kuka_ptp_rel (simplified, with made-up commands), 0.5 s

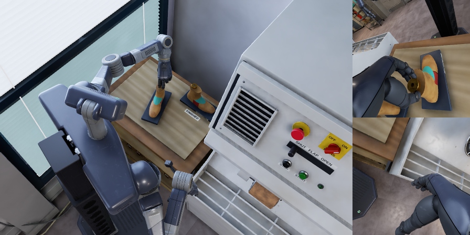R joints 102 69 -83 144 75 -101 38, 223 -270 238, -42 0 -91, 91 0 -42, 96, tips 15 -12 123, 21 106 124, 4 106 125, -13 107 122, -28 104 102. L joints 36 74 -71 35 96 -108 -122, 529 306 174, 0 0 -100, 55 84 1, 28, tips 16 -25 125, 24 -68 126, 6 -69 125, -10 -42 58, -22 -41 52. Torso joints 585. Base. Camera -112 -570 1666, 33 38 -86, 81 -59 6

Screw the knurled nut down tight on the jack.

R: PTP_REL {A1 0.25, A2 -0.20, A3 -0.53, A4 -0.04, A5 -0.50, A6 0.20, A7 -0.26}
L: PTP_REL {A1 21.54, A2 -11.11, A3 2.40, A4 31.72, A5 -6.49, A6 26.40, A7 54.12}
L: GRIP(42.6)
L: SET_thumb({thumb_x -1.2, thumb_y 6.2, thumb_z 0.1})
L: SET_index({index_x 0.2, index_y -7.4, index_z -0.9})
L: SET_middle({middle_x 0.0, middle_y -6.2, middle_z 0.1})
L: SET_ring({ring_x 0.2, ring_y 1.6, ring_z 4.1})
L: SET_little({little_x 0.6, little_y 1.3, little_z 5.3})
SET_torso({t1 1.3})
